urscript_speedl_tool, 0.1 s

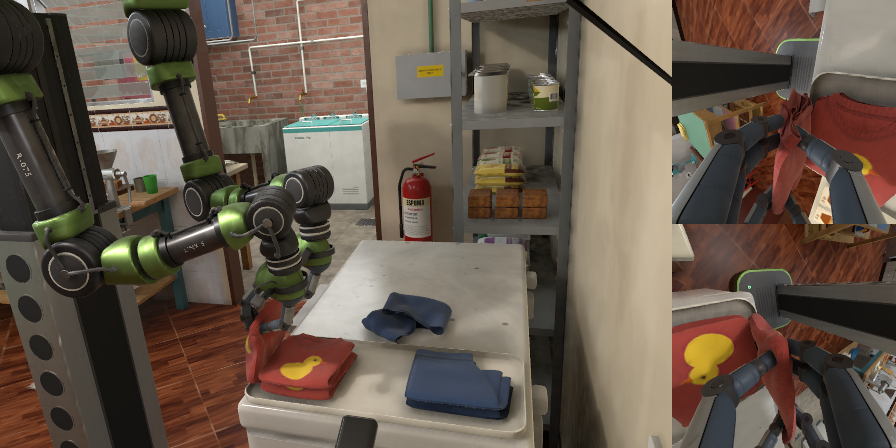R -184 455 867, -51 80 30, -77 -58 25, 3, tips 0 -14 145, 12 7 148, -12 6 149. L -147 455 979, -58 81 10, 77 58 -27, 3, tips 0 13 146, 12 -8 148, -12 -7 148. Base. Camera 598, -3 30 95, 100 9 0

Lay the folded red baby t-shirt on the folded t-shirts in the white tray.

speedl(in_tool([-0.003, -0.052, -0.025, -0.10, 0.03, -0.02]), a=5) # right
rq_move(255) # right
set_thumb([0.000, 0.000, 0.000]) # right
set_index([0.000, 0.000, 0.000]) # right
set_middle([0.000, 0.000, 0.000]) # right
speedl(in_tool([0.000, 0.049, -0.025, 0.04, 0.00, 0.00]), a=5) # left
rq_move(255) # left
set_thumb([0.000, 0.000, 0.000]) # left
set_index([0.000, 0.000, 0.000]) # left
set_middle([0.000, 0.000, 0.000]) # left
set_base([0.000, 0.000, 0.00])
